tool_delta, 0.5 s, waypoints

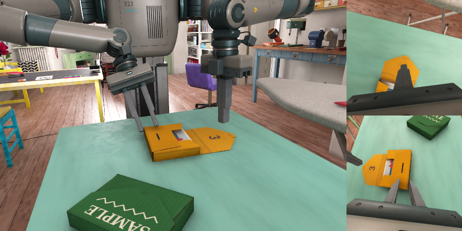R -80 242 631, 32 86 -40, -94 25 -22, 33. L 128 221 612, 1 100 1, 63 0 -77, 0. Base. Camera 280, -1 33 95, 100 4 0

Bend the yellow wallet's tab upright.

R498501503500499500499 L529515510500500607501
